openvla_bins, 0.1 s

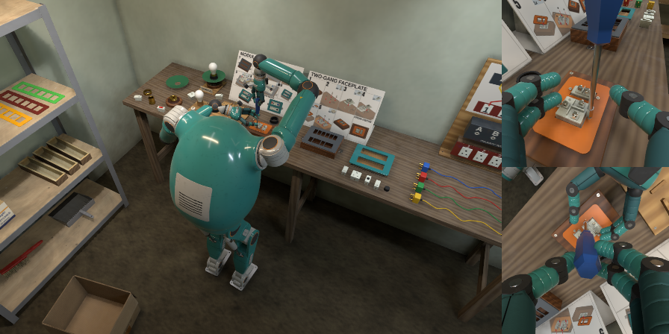R 39 -340 1854, -2 67 74, -39 -69 61, 12, tips 0 -15 145, 12 17 146, -12 12 146. L 28 -259 1956, 94 30 16, -12 73 -67, 50, tips 0 34 145, 12 -33 147, -12 -33 147. Base. Camera 2171, 0 -68 -73

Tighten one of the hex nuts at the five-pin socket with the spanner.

128 127 128 128 99 96 0 128 128 128 128 128 128 128 128 128 128 128 128 128 128 128 102 128 128 128 128 128 128 128 128 128 128 128 128
